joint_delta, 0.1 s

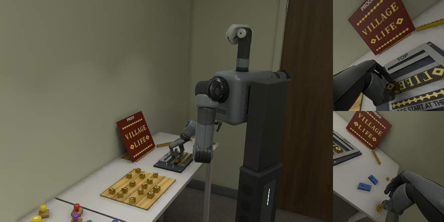R joints 16 91 -63 120 18 -18 60, 458 -313 926, 2 0 -100, 92 40 2, 16, tips 17 31 124, 25 63 125, 6 63 125, -13 41 67. L joints -10 14 -47 108 -30 -89 83, 390 112 854, -9 -3 -100, -78 -62 9, 11, tips 16 -27 123, 25 -64 124, 6 -45 64, -13 -42 57. Torso joints 789. Base. Camera -853 1256 1613, 73 -62 -27, -64 -77 2

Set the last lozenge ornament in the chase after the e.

Rt500500500i500500500m500500500r500500499 L501499501491500506503489t503490498i499510497m500501500r500499499 B500500500
